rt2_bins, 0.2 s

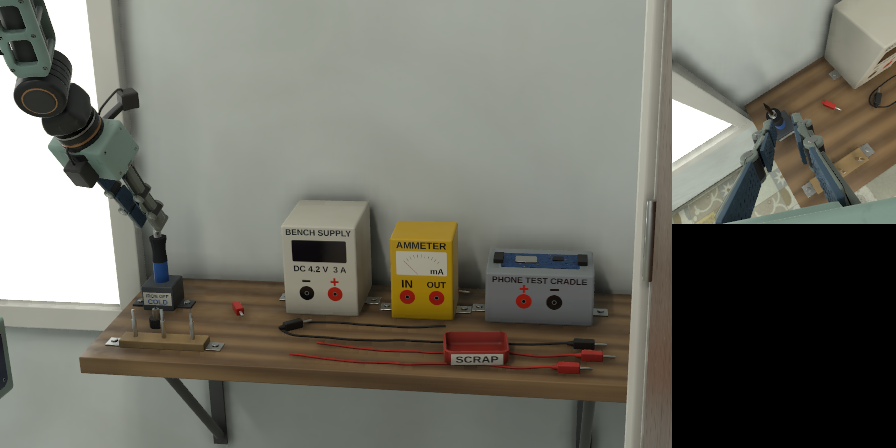R 629 11 160, 57 -15 -81, -24 -97 1, 24. Base. Camera -754 -712 664, 90 28 -33, 29 -96 -4

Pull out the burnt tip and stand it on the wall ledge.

0 145 133 125 128 128 131 210 128 128 128
